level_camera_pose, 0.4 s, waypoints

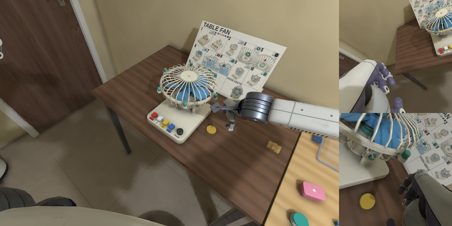R 222 528 400, 0 100 0, 5 -1 100, 34, tips 15 13 110, 15 81 111, 6 43 74, -10 40 66, -22 39 59. L -364 202 274, 0 100 0, -29 0 -96, 14, tips 17 -26 106, 17 -68 108, 6 -43 74, -10 -40 66, -21 -39 60. Base. Head 17 50. Camera 630, 0 77 64, 100 0 0
R556632350500600500505499600034t500500500i500500500m500500500r500500500l500500500 L409551318500600500471500404014t500500500i500500500m500500500r500500500l500500500 B500500500 E500500

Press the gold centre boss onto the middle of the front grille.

R549647354500600500518500598034m499500500r500499499 L409551319500600500472500404015m500500499r500499499
